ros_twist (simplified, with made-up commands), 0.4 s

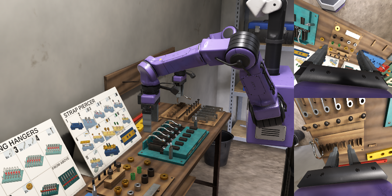R 510 -507 118, 0 1 -100, 20 98 1, 30. L 479 284 261, 0 0 -100, 0 100 0, 94. Base. Camera 177 1411 759, 26 -91 -32, -96 -26 -2

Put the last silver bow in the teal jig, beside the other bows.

right_twist: {linear: {x: 0.003, y: -0.202, z: -0.001}, angular: {x: 0.00, y: 0.00, z: 0.00}}
right_gripper: {position: 0.030}
left_twist: {linear: {x: 0.000, y: 0.000, z: 0.000}, angular: {x: 0.00, y: 0.00, z: 0.00}}
left_gripper: {position: 0.094}
cmd_vel: {linear: {x: 0.000, y: 0.000}, angular: {z: 0.000}}
